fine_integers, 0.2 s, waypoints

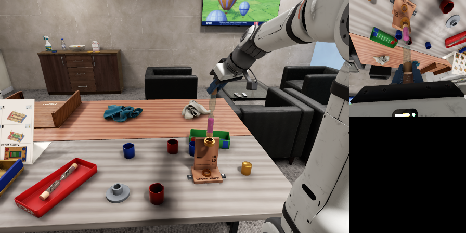R 525 -91 389, 64 12 -76, -19 98 0, 23. Camera -94 324 620, 83 -36 -42, -39 -92 1
52520,-9058,38865,-2368,24288,805,2270

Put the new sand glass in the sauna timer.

52430,-9162,38148,-2368,24288,807,1980
